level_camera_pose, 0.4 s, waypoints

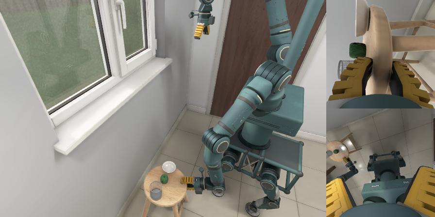R 220 252 1063, 0 100 0, 55 0 83, 87. L 118 961 592, -94 28 19, 27 96 -5, 28. Camera 1336, 0 58 82, 100 0 0
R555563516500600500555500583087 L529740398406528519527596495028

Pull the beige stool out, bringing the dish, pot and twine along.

L553739413413533536531594488002
